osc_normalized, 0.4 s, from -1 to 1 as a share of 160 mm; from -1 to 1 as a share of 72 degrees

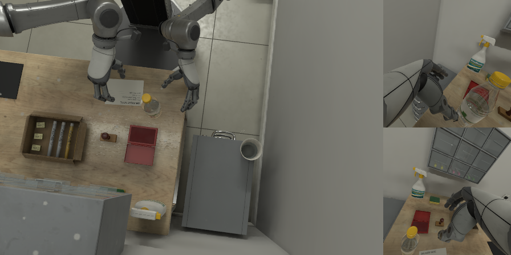R 529 101 496, 19 17 -97, 92 -36 11, 64, tips 12 11 134, 26 91 136, 7 91 135, -11 43 71. L 494 262 308, 57 -48 -67, -65 -76 0, 96, tips 10 5 134, 25 -107 136, 7 -107 135, -12 -108 132. Camera 777 378 1495, -15 -3 -99, -13 99 -1

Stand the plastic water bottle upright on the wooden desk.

done
